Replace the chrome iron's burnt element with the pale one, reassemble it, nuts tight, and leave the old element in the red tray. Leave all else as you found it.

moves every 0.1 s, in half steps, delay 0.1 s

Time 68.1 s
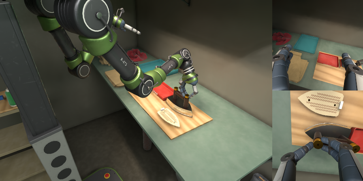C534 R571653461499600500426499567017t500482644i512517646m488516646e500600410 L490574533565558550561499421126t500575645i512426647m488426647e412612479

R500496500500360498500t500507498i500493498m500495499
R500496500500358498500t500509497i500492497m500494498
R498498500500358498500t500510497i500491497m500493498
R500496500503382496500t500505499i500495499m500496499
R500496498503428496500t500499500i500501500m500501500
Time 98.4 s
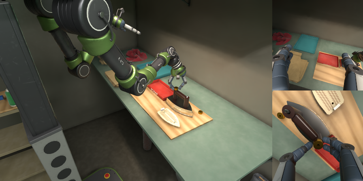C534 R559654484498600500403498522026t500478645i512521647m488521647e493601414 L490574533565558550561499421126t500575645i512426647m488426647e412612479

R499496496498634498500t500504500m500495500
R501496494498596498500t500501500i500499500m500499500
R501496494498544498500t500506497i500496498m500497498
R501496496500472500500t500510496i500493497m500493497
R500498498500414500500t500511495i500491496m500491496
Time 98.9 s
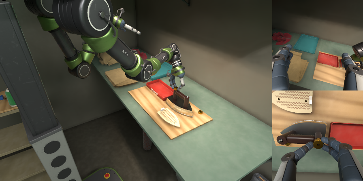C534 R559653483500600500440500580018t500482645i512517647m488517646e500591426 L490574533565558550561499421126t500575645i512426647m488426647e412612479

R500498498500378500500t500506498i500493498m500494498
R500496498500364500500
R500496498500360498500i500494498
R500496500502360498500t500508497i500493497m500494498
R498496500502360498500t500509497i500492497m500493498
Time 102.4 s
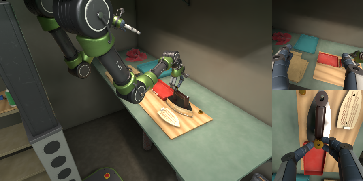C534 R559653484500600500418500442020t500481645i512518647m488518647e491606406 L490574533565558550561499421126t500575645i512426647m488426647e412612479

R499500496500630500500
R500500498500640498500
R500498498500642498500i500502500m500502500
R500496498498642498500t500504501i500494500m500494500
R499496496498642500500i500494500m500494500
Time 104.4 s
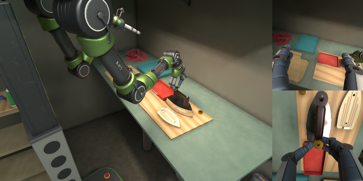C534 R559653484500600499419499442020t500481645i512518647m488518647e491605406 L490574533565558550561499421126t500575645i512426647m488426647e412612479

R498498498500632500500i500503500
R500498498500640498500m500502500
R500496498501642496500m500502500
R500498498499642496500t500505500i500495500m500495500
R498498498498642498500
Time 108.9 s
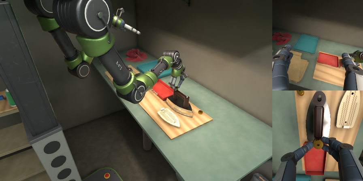C534 R559653484499600499415499447021t500481645i512518646m488518647e491605406 L490574533565558550561499421126t500575645i512426647m488426647e412612479

R500500498500636498500
R500496498500640498500m500502500
R501496496500642498500t500504500i500496500m500495500
R498496498498642498500i500495500
R499496496498634498500t500504500i500495500
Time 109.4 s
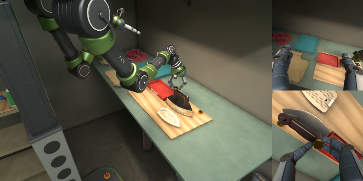C534 R559653484499600501409499542022t500480645i512519647m488518647e494599417 L490574533565558550561499421126t500575645i512426647m488426647e412612479

R501496496498596498500t500501500i500499500m500498499
R501496494498552500500t500506498i500497499m500495498
Rt500511496i500493497m500492497
R499498496t500508497i500494498m500494498
Rt500508497i500492497m500492497
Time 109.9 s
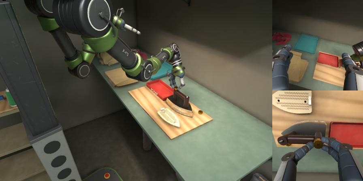C534 R559653483500600500443500582017t500483645i512517647m488516647e500591426 L490574533565558550561499421126t500575645i512426647m488426647e412612479

hold
R498498498500474500500
R498498498500432500500
R498498498502392500500
R498498498502370500500
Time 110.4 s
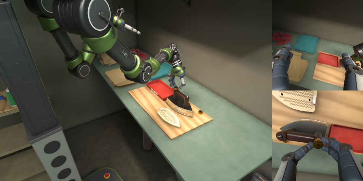C534 R559653484499600500426499568016t500483645i512517646m488515646e499593424 L490574533565558550561499421126t500575645i512426647m488426647e412612479

R498496498500360498500t500510496i500491497m500492497
R498496498500358498500t500511496i500490497m500491497
R498498498500358498500t500512496
R498498498502358498500
R500496498504384499500t500506498i500495499m500496499
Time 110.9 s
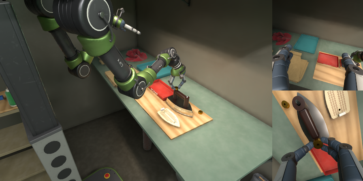C534 R559653484498600499404498473016t500482645i512516646m488515646e492603411 L490574533565558550561499421126t500575645i512426647m488426647e412612479

R500496498504428499500t500500499i500501500m500501500
R501498496502492498500t500498500i500502500m500502500
R501498496500558500500t500497500i500503500m500503500
R501498496500606500500t500497500i500503499m500503499
R500498498500630500500
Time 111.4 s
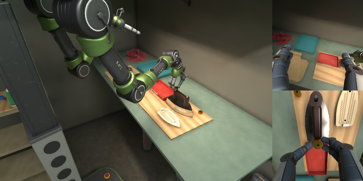C534 R559653484499600499411499455022t500479645i512519647m488518647e491605407 L490574533565558550561499421126t500575645i512426647m488426647e412612479

R500498498500638498500i500502500m500503500
R500496498501642496500
R500496498499642496500t500504501i500496501m500497501
R498496498498642498500
R499496496498616498500i500495500m500495500
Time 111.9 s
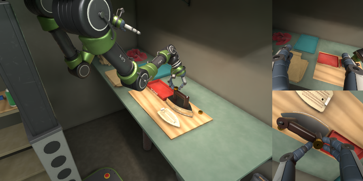C534 R559653484499600500414499551023t500480645i512519647m488519647e495598419 L490574533565558550561499421126t500575645i512426647m488426647e412612479

R499496494498572500500t500501499i500499499m500499499
R501498496500508500500t500506497i500496498m500497498
R501498496500442500500t500510496i500493497m500493497
R500498498500394500500t500512496i500491497m500490497
R500496498500370500500i500491497
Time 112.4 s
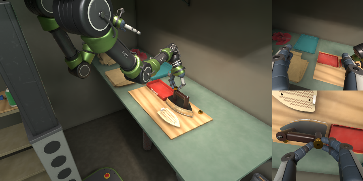C534 R559653484499600500426499568017t500483645i512517646m488516646e499593424 L490574533565558550561499421126t500575645i512426647m488426647e412612479

R500496500500360500500i500490497
R498496498500358498500t500511496
R498496498502358498500
R498496498502358498500
R500496498504382499500t500506498i500496499m500496499
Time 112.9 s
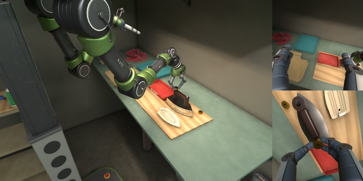C534 R559653484498600499404498474016t500483645i512516646m488516646e492603411 L490574533565558550561499421126t500575645i512426647m488426647e412612479

R500496498505426497500t500501500i500501500m500501500
R500498498502490498500t500498500i500502500m500502500
R499498496502558500500t500497500i500502500m500502500
R498498498500606500500t500497500i500503500m500503500
R500498498500632498500
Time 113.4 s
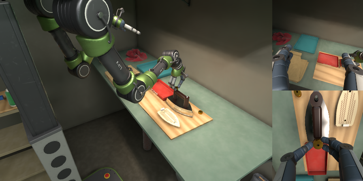C534 R559653484499600500411499454022t500480645i512518647m488518646e491605407 L490574533565558550561499421126t500575645i512426647m488426647e412612479

R500498498500640498500
R500496498500642498500i500502500
R500496498500642498500t500504500i500495500m500495500
R500496498498640498500m500495500
R501496496498616498500t500504500
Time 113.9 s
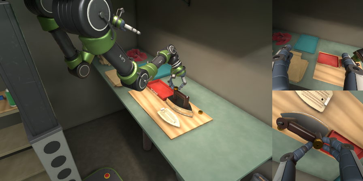C534 R559653484499600501414499552022t500480645i512519647m488518647e495598419 L490574533565558550561499421126t500575645i512426647m488426647e412612479

R499496494498572498500t500502499i500499499m500499499
R499498494498532500500t500506497i500496498m500496498
Rt500510496i500493497m500493497
Rt500507498i500494498m500494498
Ri500493498m500493498
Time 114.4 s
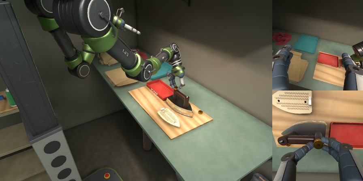C534 R559653483500600500443500582017t500483644i512517646m488517646e500591426 L490574533565558550561499421126t500575645i512426647m488426647e412612479

R500496498500494500500
R500498500500454500500
R500498500502410500500
R500498500502378500500
R500496498502364500500
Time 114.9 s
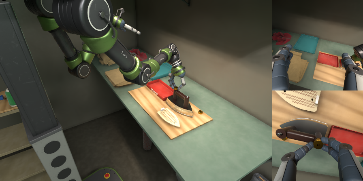C534 R559653484499600500420499560017t500482645i512516646m488516646e498594423 L490574533565558550561499421126t500575645i512426647m488426647e412612479

R500498498500360498500
R500498500500360498500t500508497
R498498500500360498500t500509497i500493498m500493498
R498496500502366498500t500507497i500494498m500494498
R500496498503404496500t500502499i500498499m500498499
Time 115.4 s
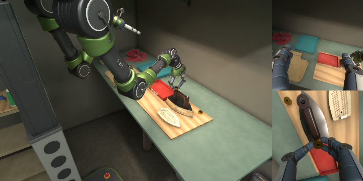C534 R559653484498600499407498464017t500482645i512516646m488516646e492604410 L490574533565558550561499421126t500575645i512426647m488426647e412612480

R500496498503456496500t500499500i500501500m500501500
R500498498502526498500t500498500i500502500m500502500
R501498496500584500500t500496500i500503500m500503500
R499498496500622500500m500503500
R500498498500638500500
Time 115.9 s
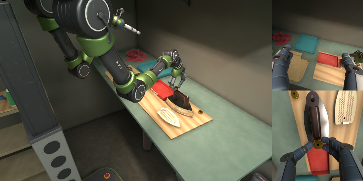C534 R559653484499600500407499462023t500479645i512519647m488519646e491605407 L490574533565558550561499421126t500575645i512426647m488426647e412612479

R500498498500642498500i500502500m500502500
R501498496498642498500t500503501i500496500m500496500
R501496496498642498500i500495500
R501496496498634498500t500504500
R501496496498594498500i500499500m500499500
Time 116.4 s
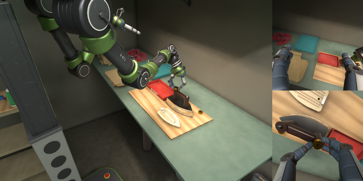C534 R559653484499600501420499560020t500480646i512517647m488518646e496597420 L490574533565558550561499421126t500575645i512426647m488426647e412612479

R501496496498542500500t500505498i500497499m500497499
R501496496500472500500t500509497i500493497m500494498
R500498498500416500500t500508497
R498498498500380500500i500491497m500494498
R498496498500364500500
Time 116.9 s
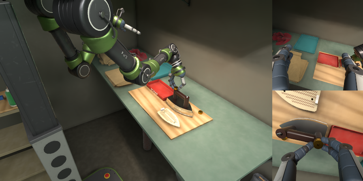C534 R559653484499600500420499561017t500483645i512517646m488516646e498594423 L490574533565558550561499421126t500575645i512426647m488426647e412612479

R500496498500360498500
R500496498502358498500t500509497m500494498
R498496498502358498500t500510497i500491497m500493498
R500496500502366498500t500508497i500492497m500494498
R500496498503404496500t500503499i500498499m500498499
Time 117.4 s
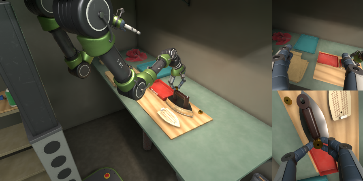C534 R559653484498600499407498464017t500482645i512516646m488515646e492604410 L490574533565558550561499421126t500575645i512426647m488426647e412612479

R500496498505456497500t500499500i500501500m500501500
R500498498502526498500t500498500i500502500m500502500
R501498496502586500500t500496500i500503500m500503500
R500498498500622502500m500503500
R500498498500636500500
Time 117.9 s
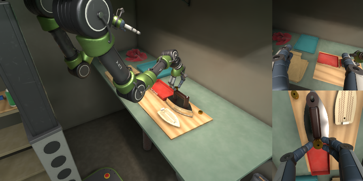C534 R559653484499600500407499463023t500479645i512519647m488519646e491605407 L490574533565558550561499421126t500575645i512426647m488426647e412612479

R500496498500640498500i500503500m500502500
R500498498500642498500t500503500i500496500m500496500
R498498498498642498500i500495500
R499496496498634498500t500504501
R501496494498596498500t500504501i500497500m500497500
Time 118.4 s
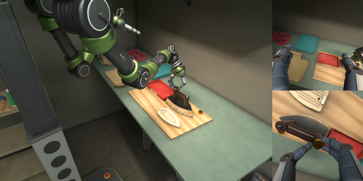C534 R559653484499600501420499560020t500480645i512517647m488517646e496597420 L490574533565558550561499421126t500575645i512426647m488426647e412612479

R501496494t500502499i500498499m500498499
Rt500506497i500494498m500495498
Rt500510495i500490496m500491496
Rt500510496i500490496m500490497
R500496498500500500500t500506498i500492497m500492498
Rt500507498i500491497
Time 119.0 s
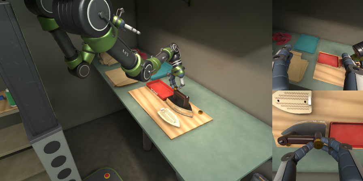C534 R559653483500600500443500582017t500483644i512516646m488516646e500591426 L490574533565558550561499421126t500575645i512426647m488426647e412612479

Rt500508497m500491497
R500496498500476500500t500510496i500489496m500490496
R500496498500432500500
R500496498500392500500
R500496498500370500500m500491497
R500496498500362498500t500507498i500492498m500494498
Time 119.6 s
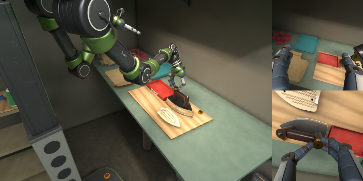C534 R559653484499600500420499561016t500482644i512516646m488515646e497595422 L490574533565558550561499421126t500575645i512426647m488426647e412612479

R500496498500360498500i500493498
R500496498502358498500
R500496500502358498500i500492497m500493498
R500496500502384498500t500504499i500496499m500497499
R500496500503428496500t500501500i500501500m500499500
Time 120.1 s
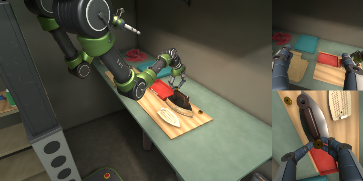C534 R559653484498600499407498463017t500482645i512516647m488515646e491604409 L490574533565558550561499421126t500575645i512426647m488426647e412612479

R500498498502490498500t500498500i500502500m500501500
R501500496500554500500t500497500i500503500m500503500
R501500496500602500500t500496500i500503500m500503500
R498498498500626500500
R500498498500634498500t500504501i500496500m500496500
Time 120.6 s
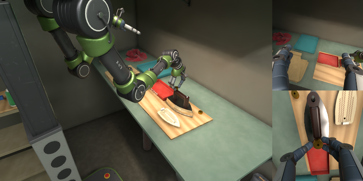C534 R559653484499600500408499461023t500479645i512519647m488519647e491605408 L490574533565558550561499421126t500575645i512426647m488426647e412612479

R500496498498634498500t500504500
R501496496498610498500t500505500
R501496496498568498500t500502499i500498499m500498499
R501498496500508498500t500507497i500494497m500495497
R500498498500444500500t500511495i500491496m500491496
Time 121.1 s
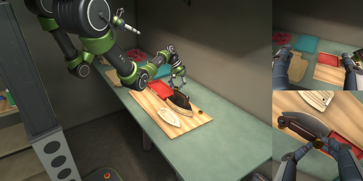C534 R559653484499600500410499543019t500481646i512517647m488517647e495598419 L490574533565558550561499421126t500575645i512426647m488426647e412612479

R498498498500400500500t500511495i500490496m500490496
R500496498500376500500t500511496
R500496498502368498500i500490497
R500498500502366498500
R500496500502390498500
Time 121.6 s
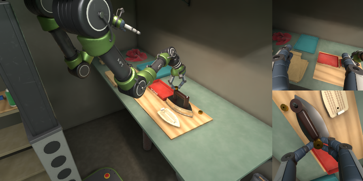C534 R559653484499600499402498481016t500483644i512516646m488516646e492603411 L490574533565558550561499421126t500575645i512426647m488426647e412612479

R500494500502430498500
R500492498
R498490498
R498490498
hold
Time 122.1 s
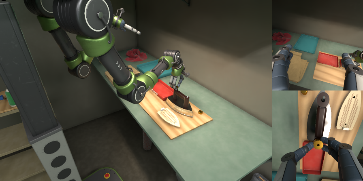C534 R559652484500600500423499436016t500483644i512516647m488516646e491605406 L490574533565558550561499421126t500575645i512426647m488426647e412612479

hold
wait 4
R500500500
hold
hold
R498498498
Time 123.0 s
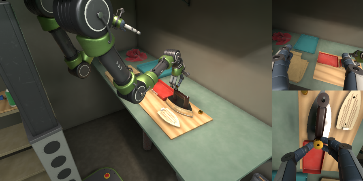C534 R559651484499600500423499436016t500483644i512516647m488516646e491605406 L490574533565558550561499421126t500575645i512426647m488426647e412612479

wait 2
R499478494
R500458486500502500500
R508446457500508500500
R515450423500516500500
R522472394500520500500
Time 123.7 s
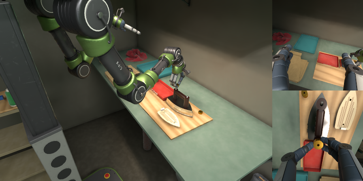C534 R560646482500600500422500437016t500483644i512516647m488516646e491606405 L490574533565558550561499421126t500575645i512426647m488426647e412612479

R526496380500524500500
R526520379500524500500
R525536382500524500500
R525552388500524498500
R523566396500524498500
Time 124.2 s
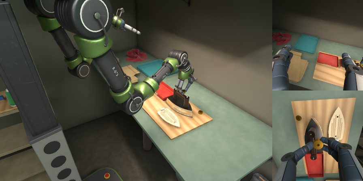C534 R565646459499600500413500451016t500483644i512516647m488516646e487610393 L490574533565558550561499421126t500575645i512426647m488426647e412612479

R520580408498522498500
R516594419498520500500
R512606435500516500500
R509610451500512500500t500510497i500490496
R504602470
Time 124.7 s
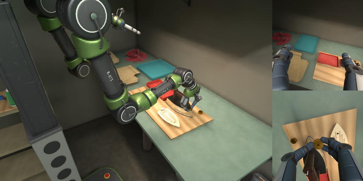C534 R570664440500600500406500465016t500483644i512516647m488516646e482613385 L490574533565558550561499421126t500575645i512426647m488426647e412612480

R502586484
R499560494
R499540496t500508497i500493497m500493498
Rt500503499i500497499m500498499
Rt500499500i500501500m500501500
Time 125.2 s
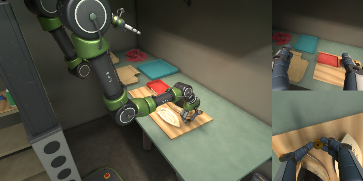C534 R570681436500600500405500468016t500482645i512515646m488516646e481613384 L490574533565558550561499421126t500575645i512426647m488426647e412612480

R498500500t500498500i500502500m500502500
Rt500497500i500503500m500503500
Rt500496500i500504500m500504500
Rt500494500i500508500m500506500
Rt500496500
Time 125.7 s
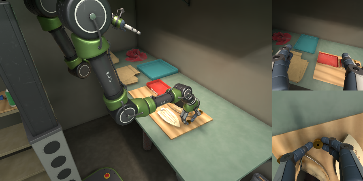C534 R570682436500600500405500468023t500479645i512519646m488519646e481613384 L490574533565558550561499421126t500575645i512426647m488426647e412612480

Rm500504500
Rt500499500
hold
hold
R498478498t500497500i500503500m500504500
R498454500
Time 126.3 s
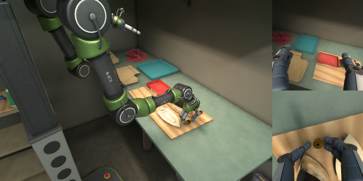C534 R570682436500600500405500468034t500474645i512525646m488525646e481613384 L490574533565558550561499421126t500575645i512426647m488426647e412612480

R498420502504500501500
R497398508510500503500
R495384518515498508500
R493384531519496511500
R490394551524492514500
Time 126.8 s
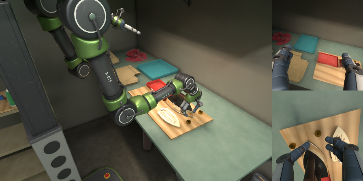C534 R570664438498600506405500467040t500471645i512528646m488528646e481613383 L490574533565558550561499421126t500575645i512426647m488426647e412612480

R488410569530490515500
R486434583536488515500
R484456593538486516500
R483478601538486516500
R483494603538486514500
